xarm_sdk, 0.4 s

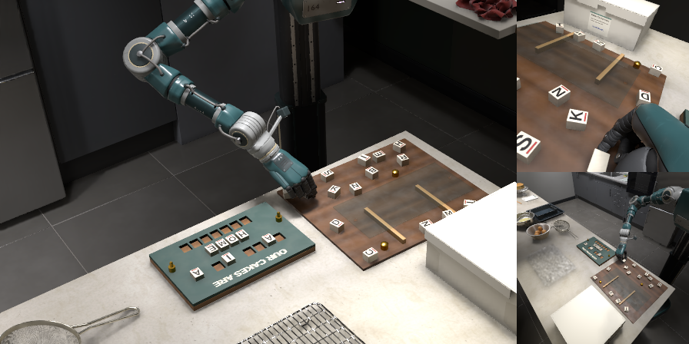R 377 -156 27, -14 35 -93, 92 40 1, 18, tips 15 23 124, 15 69 126, 6 43 74, -10 40 66, -21 39 60. Base. Camera 1990 -693 1268, -80 21 -57, 30 95 -7
arm.set_servo_cartesian([376.8, -155.7, 27.4, 179.5, -22.2, 113.6])
arm.set_gripper_position(163)
arm.move_thumb(15.2, 22.9, 124.4)
arm.move_index(15.2, 69.1, 125.9)
arm.move_middle(6.4, 43.4, 73.9)
arm.move_ring(-9.7, 39.9, 65.9)
arm.move_little(-21.0, 38.8, 59.9)
base.move(0.0, 0.0, 0.0)

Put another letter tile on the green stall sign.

arm.set_gripper_position(0)
arm.move_thumb(15.2, 27.8, 124.4)
arm.move_index(15.7, 60.6, 125.9)
arm.move_middle(6.3, 43.4, 73.3)
arm.move_ring(-9.7, 39.8, 65.5)
arm.move_little(-20.8, 38.7, 59.9)
base.move(-0.2, -0.1, 0.0)
